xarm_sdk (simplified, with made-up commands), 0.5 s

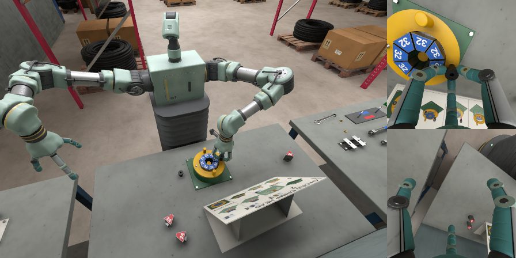R 385 -521 1153, 0 0 -100, 0 100 0, 142, tips 0 -82 147, 71 41 147, -71 41 147. L 414 126 949, -1 0 -100, -77 63 1, 22, tips 0 20 146, 15 -11 146, -16 -9 146. Base. Camera 860 -167 1702, -65 20 -73, 30 95 0
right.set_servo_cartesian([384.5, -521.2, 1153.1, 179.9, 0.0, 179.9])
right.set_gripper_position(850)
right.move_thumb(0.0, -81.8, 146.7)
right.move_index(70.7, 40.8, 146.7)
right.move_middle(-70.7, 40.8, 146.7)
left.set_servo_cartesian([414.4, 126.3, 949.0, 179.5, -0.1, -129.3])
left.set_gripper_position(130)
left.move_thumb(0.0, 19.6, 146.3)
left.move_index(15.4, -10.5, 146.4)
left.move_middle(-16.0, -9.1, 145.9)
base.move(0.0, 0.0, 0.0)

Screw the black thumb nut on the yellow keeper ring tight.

right.set_servo_cartesian([384.8, -521.1, 1152.9, 180.0, 0.0, 179.9])
left.set_servo_cartesian([415.7, 126.4, 951.7, 179.9, 0.2, -126.3])
left.set_gripper_position(181)
left.move_thumb(0.0, 24.7, 147.0)
left.move_index(19.6, -12.9, 147.0)
left.move_middle(-20.3, -11.6, 146.4)
base.move(0.0, 0.1, 0.0)
